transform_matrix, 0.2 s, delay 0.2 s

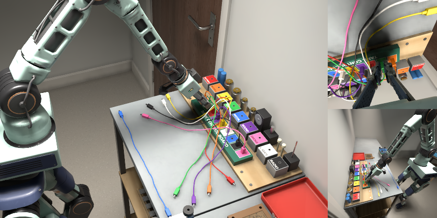R 631 78 60, 58 6 -81, -9 100 1, 11. Base. Camera 159 -909 1009, 22 71 -67, 95 -30 0
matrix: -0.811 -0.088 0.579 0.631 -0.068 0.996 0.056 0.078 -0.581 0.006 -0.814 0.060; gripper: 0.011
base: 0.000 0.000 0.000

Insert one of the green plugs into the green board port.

matrix: -0.822 -0.088 0.563 0.630 -0.071 0.996 0.052 0.077 -0.565 0.003 -0.825 0.054; gripper: 0.000
